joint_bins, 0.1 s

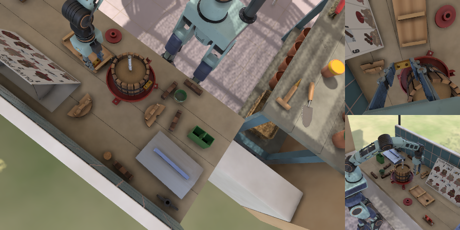R joints 45 51 41 82 144 -60 86, 577 -194 169, 1 0 -100, -99 -12 -1, 45. Torso joints 393. Base. Camera 774 256 1019, -29 -6 -96, -67 73 16

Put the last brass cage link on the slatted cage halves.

135 117 132 141 133 129 128 64 128 128 128 128
